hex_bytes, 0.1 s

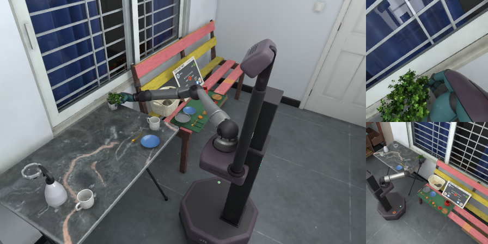R -404 986 1433, -77 34 -55, -58 0 82, 47, tips 15 14 125, 24 76 125, 6 75 126, -10 43 56, -22 42 51. Base. Camera 1771, 4 62 79, 100 -7 0

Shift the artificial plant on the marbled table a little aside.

8008008008008008006F58067E980180281E8017F8820804800800800800800800800800800
